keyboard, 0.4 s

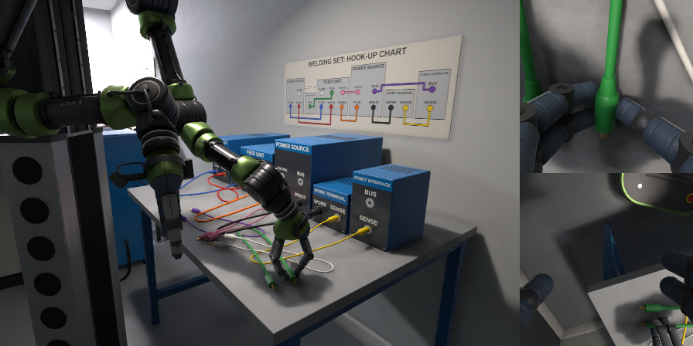R -151 229 503, 6 100 3, -34 0 94, 84, tips 0 -51 145, 12 50 147, -12 50 147. L 75 412 693, -1 99 -12, 98 3 20, 11, tips 0 14 144, 12 -14 146, -12 -14 146. Base. Camera 1230, 0 22 97, 100 0 0

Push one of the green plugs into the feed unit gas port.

R> x1 L> d5 r25 w10 q6 x11
